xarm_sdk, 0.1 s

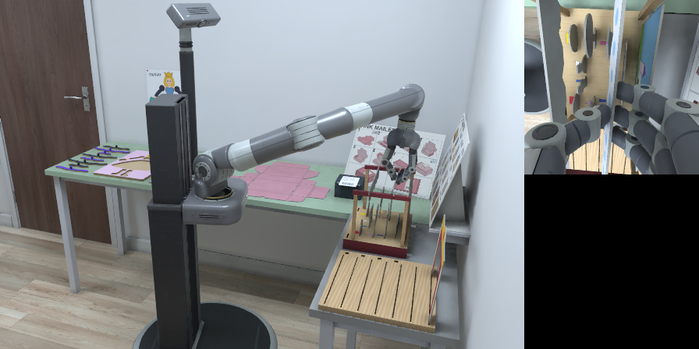R 716 47 248, -6 1 -100, 97 -24 -6, 0, tips 0 -12 176, 30 10 177, 0 8 178, -30 8 178. Base. Camera 389 -1636 858, -9 93 -35, 100 10 0
arm.set_servo_cartesian([716.5, 47.5, 248.2, -176.6, 0.2, 76.2])
arm.set_gripper_position(0)
arm.move_thumb(0.0, -11.9, 175.7)
arm.move_index(30.3, 9.8, 177.1)
arm.move_middle(0.0, 8.5, 178.1)
arm.move_ring(-30.3, 7.6, 178.1)
base.move(0.0, 0.0, 0.0)

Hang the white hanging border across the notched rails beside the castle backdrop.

arm.set_servo_cartesian([717.1, 47.8, 245.5, -175.9, 0.0, 76.7])
arm.move_thumb(0.0, 7.4, 166.0)
arm.move_index(30.3, 1.2, 173.6)
arm.move_middle(0.0, -2.3, 173.2)
arm.move_ring(-30.3, -3.6, 173.2)
base.move(0.1, 0.0, 0.0)
